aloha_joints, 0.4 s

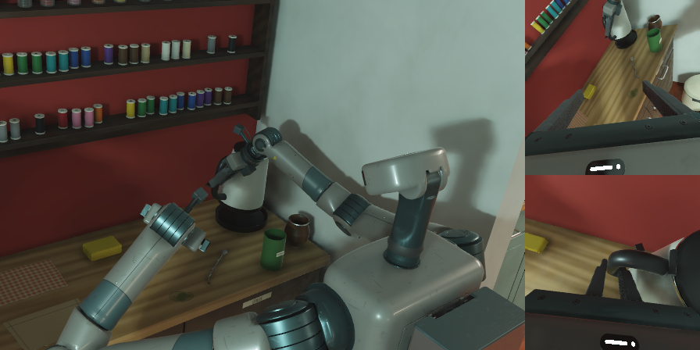R joints 67 18 -35 59 -138 74 10, 931 -220 179, 60 20 -77, 19 -98 -10, 24. L joints 53 44 -26 141 -119 89 8, 570 156 318, 66 -49 -57, -73 -58 -36, 128. Torso joints 752. Camera -496 859 1141, 67 -59 -46, -61 -78 12
[0.923, 0.760, -0.462, 2.461, -2.077, 1.560, 0.146, 1.00, 1.171, 0.319, -0.605, 1.033, -2.406, 1.290, 0.182, 0.18, 0.752]

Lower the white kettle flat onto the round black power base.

[0.922, 0.762, -0.460, 2.464, -2.075, 1.560, 0.148, 1.00, 1.174, 0.297, -0.675, 1.004, -2.483, 1.267, 0.163, 0.00, 0.752]
